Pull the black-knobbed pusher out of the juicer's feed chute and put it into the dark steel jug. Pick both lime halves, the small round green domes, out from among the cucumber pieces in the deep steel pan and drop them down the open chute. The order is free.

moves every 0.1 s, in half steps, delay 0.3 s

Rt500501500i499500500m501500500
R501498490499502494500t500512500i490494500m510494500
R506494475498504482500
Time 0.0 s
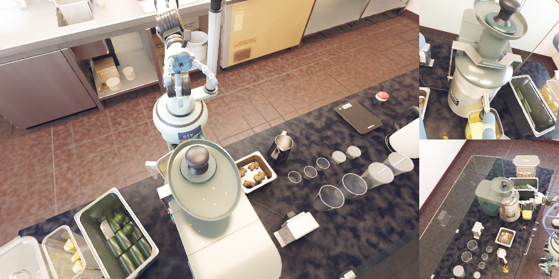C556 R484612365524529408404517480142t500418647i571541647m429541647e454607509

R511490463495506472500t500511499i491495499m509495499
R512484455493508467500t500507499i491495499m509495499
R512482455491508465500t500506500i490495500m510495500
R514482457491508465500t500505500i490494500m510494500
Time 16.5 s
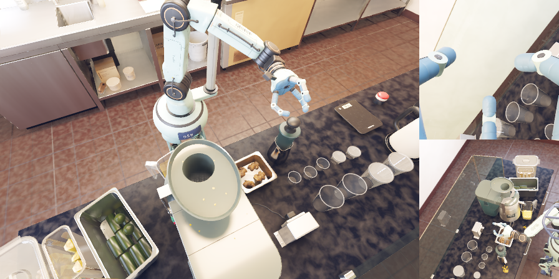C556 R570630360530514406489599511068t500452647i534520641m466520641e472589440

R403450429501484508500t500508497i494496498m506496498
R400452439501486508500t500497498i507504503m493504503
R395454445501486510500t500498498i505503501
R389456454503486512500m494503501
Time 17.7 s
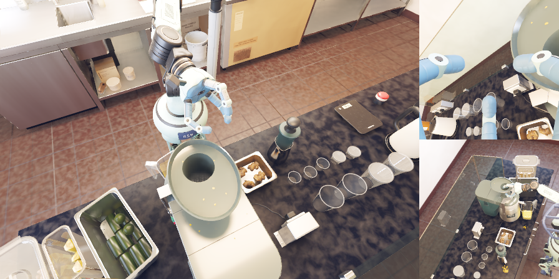C556 R503603326556533424463592513059t500462639i533519639m467519639e465589461

R390554478526492520500
R397566473526492520500
R401574467526494520500
R408580464524494518500
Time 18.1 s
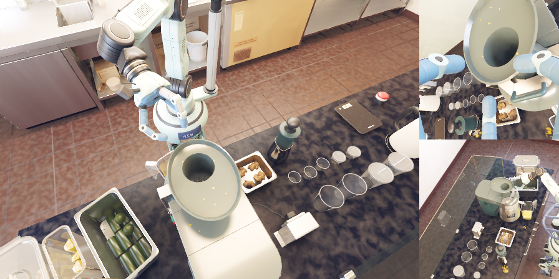C556 R477609324555553436449582524059t500462639i533519639m467519639e468588447

R414586462522492518500
R418590459520492518500
R424592459518492516500
R428594460516492517500
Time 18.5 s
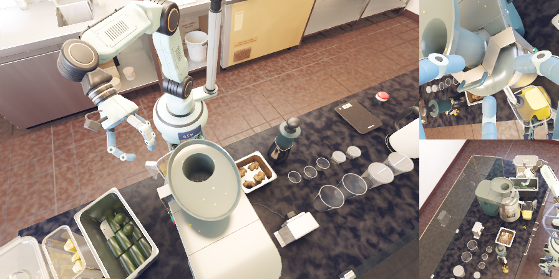C556 R455624319550571450437569535059t500462639i533519639m467519639e459591429

R430598462514492517500
R432600462512490517500
R434600464509490515500
R437602466509490515500
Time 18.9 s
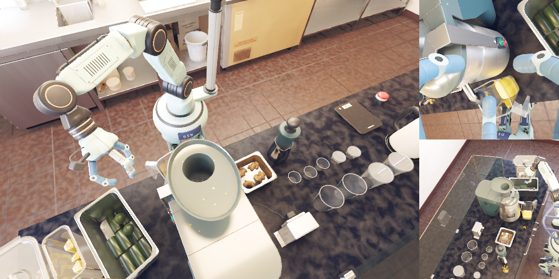C556 R438644311544583464426556538059t500462639i533519639m467519639e449598411

R439606469509490515500
R441606471509490513500
R443606475507490511500
R444608481507490511500
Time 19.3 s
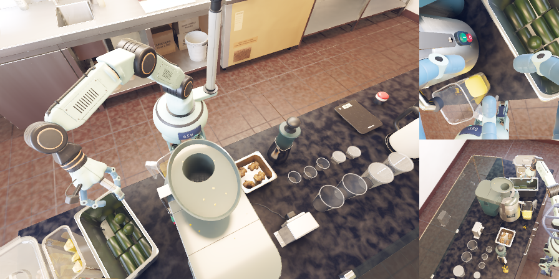C556 R423667303536590475418544536059t500462639i533519639m467519639e440609397

R448602485507490511500
R461584490505492508500
R475562494503496506500
R488532499
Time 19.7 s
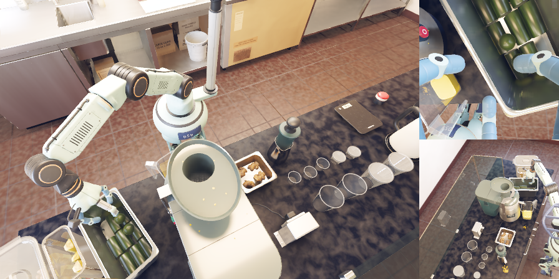C556 R410690299530594484412534532059t500462639i533519639m467519639e433623385

hold
hold
hold
R514528495505500508500
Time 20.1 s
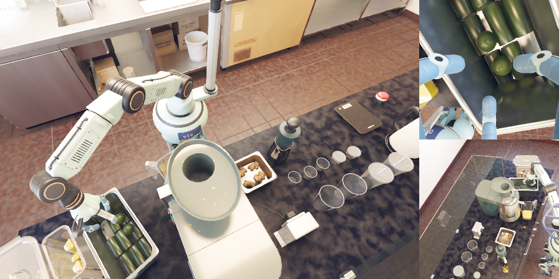C556 R404704297527596488409529529059t500462639i533519639m467519639e429631381

R525558492509500515500
R533576489512500521500
R533580489512500523500
R531580489512500521500
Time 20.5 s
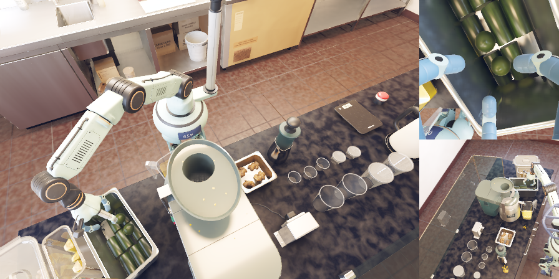C556 R405706297525596489408527530059t500462639i533519639m467519639e430631380

R529572489512500519500
R520558494507500513500
R510544497503500508500
R502534500
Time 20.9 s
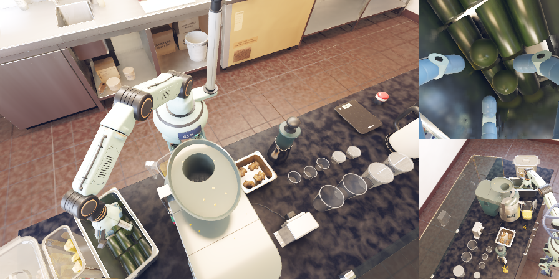C556 R411723295510599498406510531059t500462639i533519639m467519639e436636374

R500530500
R500520500
R500516500t500502499i495497494m505497494
R500516500t500513494i489494494m511493494
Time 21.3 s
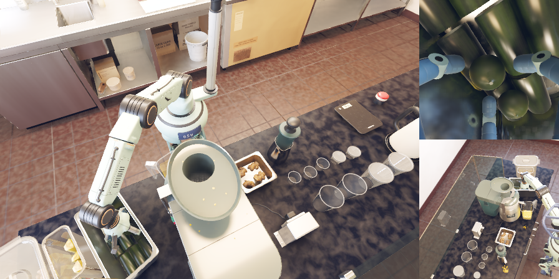C556 R414734294503600502405502531059t500462639i533519639m467519639e439641371

R500516500t500512495i490494495m511493495
R498514502i491495499m509495498
R498508502t500501500i491495499m502499499
R500510500t500493505i498499499m504498498
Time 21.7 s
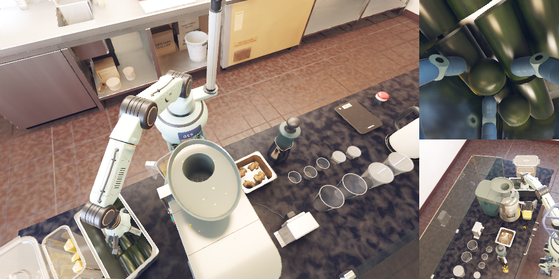C556 R414736294503600501405503531049t500466636i527516634m472516635e439642370

Rt500497503i497498496m507496496
R500510500t500500503i495497495m510494495
Rt500500502
Rt500504499i490494496m514492494
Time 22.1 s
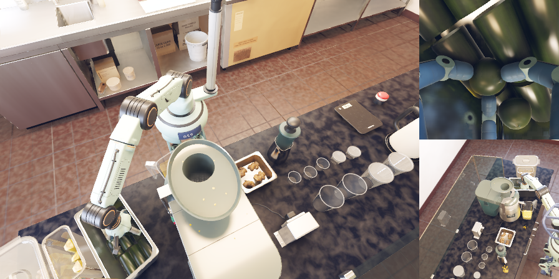C556 R414737294503600501405503531035t500473633i519511633m476513633e439642370

Rt500505496
Rt500504497i493496498m511493496
R500502500t500500499i498499500m506497499
R502492500
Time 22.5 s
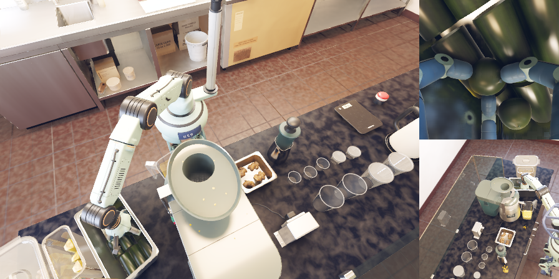C556 R414737294504600501405503531035t500472633i520511631m477513633e439642370

R502468500m505497499
R498444500500500498500
R488428505495500492500
R477422508491500485500
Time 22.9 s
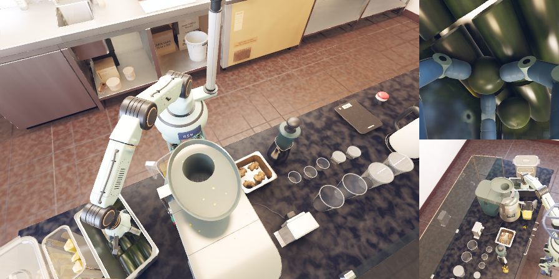C556 R414736295503600502405502531035t500470633i520510633m478511634e439642370

R463412511486500477500
R457408512483500473500i497499499m504499498
R463420511486500475500
R475444508490500481500t500507501i497499501m503500501
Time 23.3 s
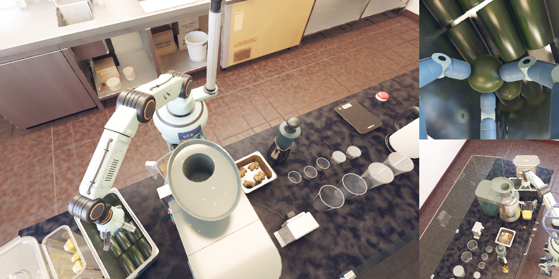C556 R412722295509600498405509531033t500470632i519510632m480510633e437635374

R486470503t500508501
hold
Rt500505500
Rt500502500
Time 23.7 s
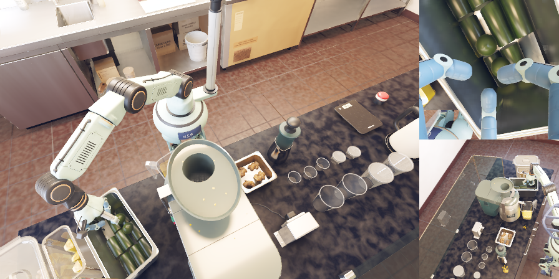C556 R405705297525596488409528529027t500472632i516509632m484509632e430630380

R500500502t500501499i497499498m503498498
Ri499500500m501499500
R500500500t500502499i498499498m502498498
Ri499499499m501499499
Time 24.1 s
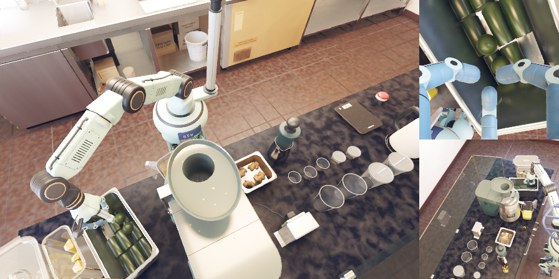C556 R404704297526596487409529529020t500480633i515508633m485509633e429630381

R500500500t500500501i503502501m497502501
Rt500487502i514508501m486508501
Rt500483506i519511508m481511508
R500502500t500483507i516509507
Rt500491505
Rt500496502
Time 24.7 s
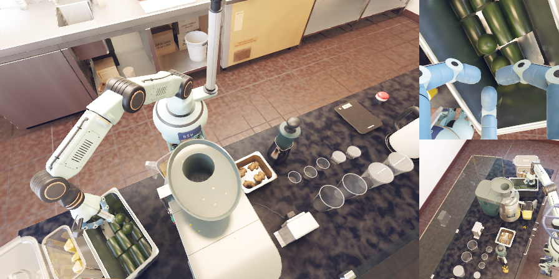C556 R404704297526596487409529529023t500479633i517510632m484509633e429630381

hold
hold
hold
R502504500
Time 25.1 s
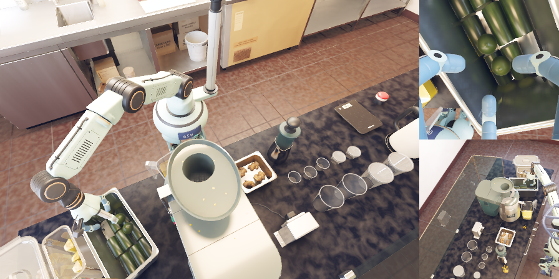C556 R404704297526596487409529529058t500463639i532519639m468518639e429630381

R510528497505500508500
R522556494509500515500
R529576491514500519500
R531582491514500521500
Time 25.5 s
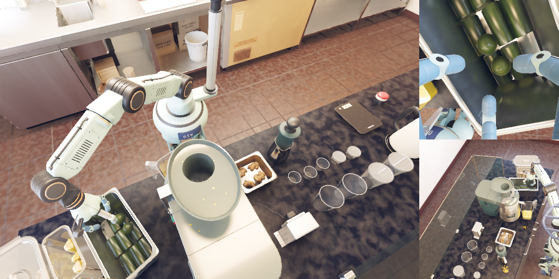C556 R404705297526596487409529529058t500462639i532519639m468518639e429630381

R527580491514500521500
R526574494512500519500
R518560496507500511500
R508544497503500506500
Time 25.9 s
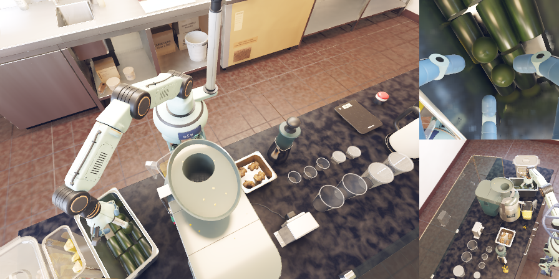C556 R409720296514599496406514531058t500462639i532519639m468518639e434635376

R502534500
R500530500
R500520500
R500518502t500502498i496497494m504498493
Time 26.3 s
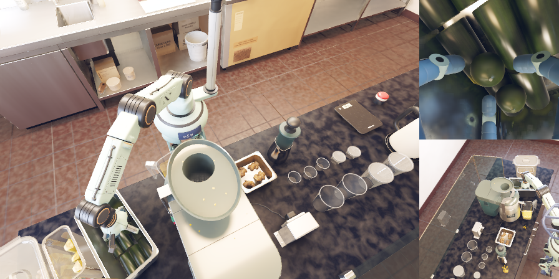C556 R413733295505600503405504532058t500462639i532519639m468518639e438641371

R500518500t500512494i490494495m510494494
R500518500i490494496m510494495
R498516502i491495498m509495498
R498512502t500502500i493496500m501500499
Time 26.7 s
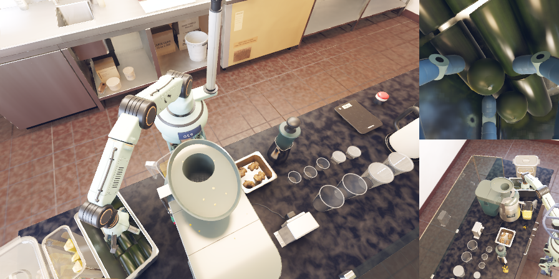C556 R413735295504600502405503532056t500463638i530518637m469518638e438642371

R498512500t500494504i498499498m504498498
R498514500t500498503i496498497m507496497
Rt500501502i494496495m509494496
Ri495497496
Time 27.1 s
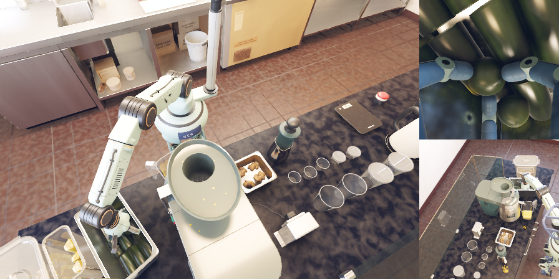C556 R413737295505600502405504532036t500472633i520511633m477514633e438642370

Rm508495496
hold
R500512500t500501502i496498498m507496497
R500504500t500500502i498498499m505496497
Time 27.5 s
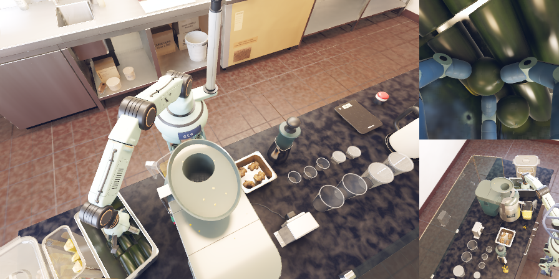C556 R413737295505600502405504532036t500470633i519511631m477513632e438643370

R500496500t500499503i499499500m504497498
R500490500i500499500m503497498
R500484500t500499501i501500500m502498499
R500472500t500504496i496497500m505496500
